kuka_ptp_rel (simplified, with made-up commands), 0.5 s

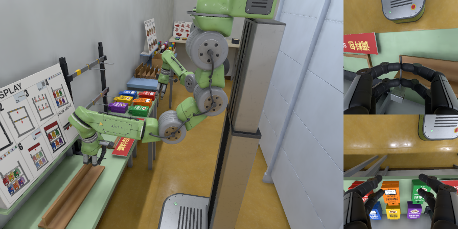R joints 52 -34 68 74 53 -127 -95, 330 -459 120, 17 0 -99, 0 100 0, 79, tips 18 -48 147, 18 47 147, -18 47 147, -18 -47 147. L joints 13 -12 46 68 67 -130 -54, 478 199 76, 4 -34 -94, 5 94 -34, 0, tips 18 7 130, 18 -7 130, -18 -7 131, -18 7 131. Torso joints 741. Base. Camera 97 903 698, 10 -88 -47, -99 -14 6

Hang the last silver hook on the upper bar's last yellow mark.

R: PTP_REL {A1 -0.06, A2 0.00, A3 0.01, A4 0.00, A5 -0.02, A6 0.00, A7 0.05}
R: GRIP(78.8)
L: PTP_REL {A1 -7.77, A2 -4.76, A3 16.88, A4 -2.67, A5 9.58, A6 -11.95, A7 19.51}
